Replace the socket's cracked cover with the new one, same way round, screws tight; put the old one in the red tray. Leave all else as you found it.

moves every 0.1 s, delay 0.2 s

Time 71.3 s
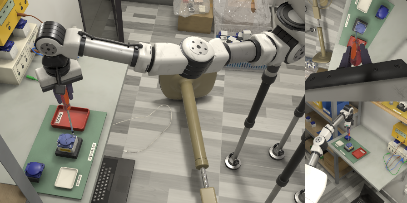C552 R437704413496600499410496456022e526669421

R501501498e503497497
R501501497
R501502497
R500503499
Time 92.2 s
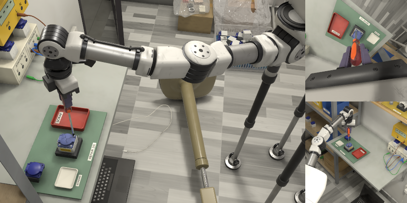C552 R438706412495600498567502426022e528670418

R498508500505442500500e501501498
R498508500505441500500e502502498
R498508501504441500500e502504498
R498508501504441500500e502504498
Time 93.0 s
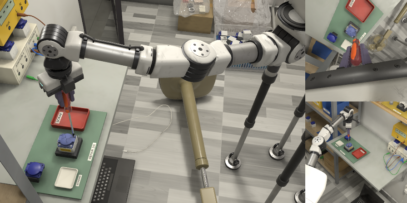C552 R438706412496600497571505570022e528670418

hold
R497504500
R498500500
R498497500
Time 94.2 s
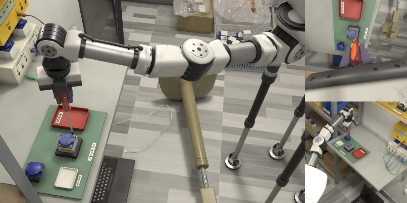C552 R437705412496600499599505511022e527670420

R500500501497557500500
R500500500497557500500
R500500500497557500500
R500500501497557500500e501498501
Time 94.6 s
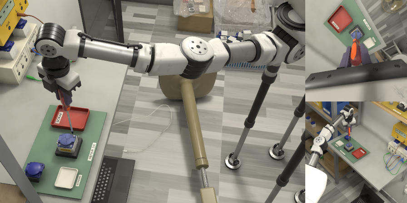C552 R437705412496600499576503435022e527669421

R500500501497557501500
R500500500497557501500
R501500500497557500500
R501500501496557500500
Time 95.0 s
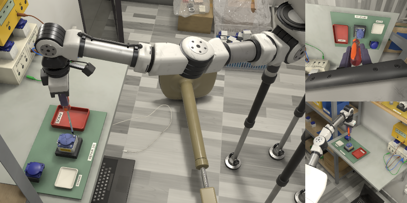C552 R437705412495600499505500400022e527669421

R501500502497557500500e501498500
R501500500497557500500
R501499500497557500500
R501500500497557500500
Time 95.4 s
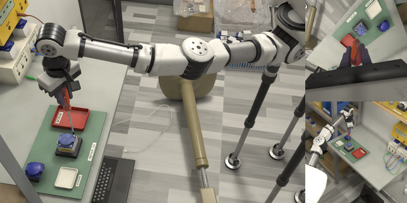C552 R437705413496600499431497428022e527669420

R501500500497557500500
R501500500497557500500e502498497
R501499500497558501500
R501499499497557501500
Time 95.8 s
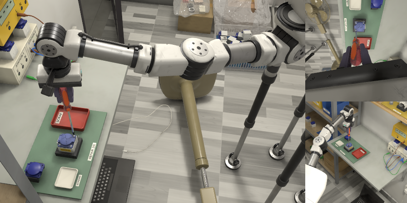C552 R437705413497600499400497501022e527670420

R501500499498553500500
R500500499498534500500
R500500500499514500500
hold
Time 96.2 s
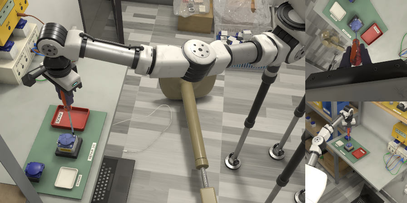C552 R438705412496600499431498572022e528669418

hold
R500499500500500500500
R501500499
hold
R501502500
R500504501
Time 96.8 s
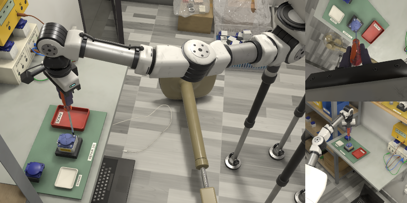C552 R438705412496600498432499574022e528670418

R500506500
R499507500
R499510500500497500500
R498510500501478500500e500502498
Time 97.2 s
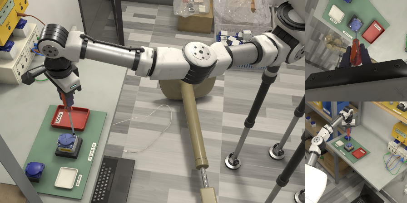C552 R438706412496600498432498574022e528670417

R498508500503457499500
R498508500504445499500
R498508500504442499500
R498508500504441499500e501502500
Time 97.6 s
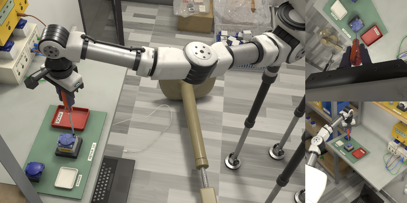C552 R438706412496600498414497551022e528670417

R498508500504441499500e501501500
R498508500504441499500e501502500
R499508500504442499500e500504499
R499508500504442499500e500504499
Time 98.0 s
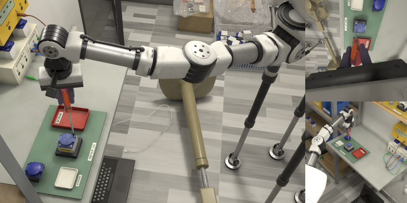C552 R438706412495600498404495473022e528670418

R499508500504441499500e500504499
R499508500504441499500e499503500
R499508500504442499500e499503500
R499508500504442499500e499503500
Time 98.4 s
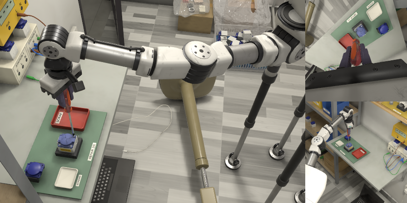C552 R438706412495600498454496411022e528670417

R499508499505441499500e499504500
R499508500505441499500e499504500
R499508500504442499500e500504500
R499508501504442499500e500503499
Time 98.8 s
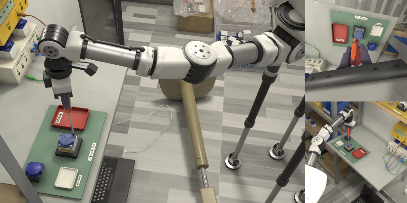C552 R438706412495600498542501409022e528670417

R499508500504441500500e500503497
R499508500504441500500e500504498
R499508500504442500500e500504498
R498508500504442500500e500503499
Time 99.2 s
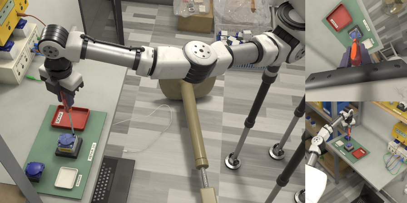C552 R438706412495600497595504468022e528670417

R498508500504441500500e500503499
R498508500504441500500e500504499
R498508500504445500500e500504498
R498508500503464500500
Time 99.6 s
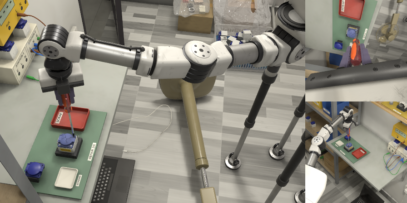C552 R438706412496600497588505547022e528670418

hold
hold
hold
R498504500
